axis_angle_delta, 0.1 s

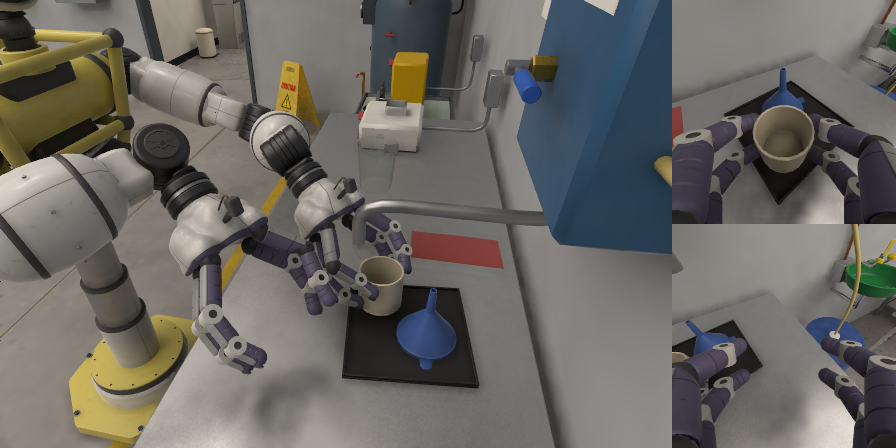R 874 -426 156, 71 -35 -61, -44 -90 0, 122, tips 29 -74 235, 29 74 234, -29 74 235, -29 -75 235. L 986 -206 76, 70 -41 -59, -50 -86 0, 75, tips 30 49 235, 29 -51 234, -29 -52 235, -29 51 235. Camera 1068 -825 661, -22 78 -58, 97 26 -1

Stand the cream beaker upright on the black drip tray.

right position: 0.0 0.0 0.0; gripper: 12.3; thumb: 0.0 0.0 0.0; index: 0.0 0.0 0.0; middle: 0.0 0.0 0.0; ring: 0.0 0.0 0.0
left position: 0.0 0.0 -0.6; gripper: 6.0; thumb: 0.0 -0.9 -0.2; index: 0.0 1.3 -0.3; middle: 0.0 1.5 -0.3; ring: 0.0 -1.5 -0.3
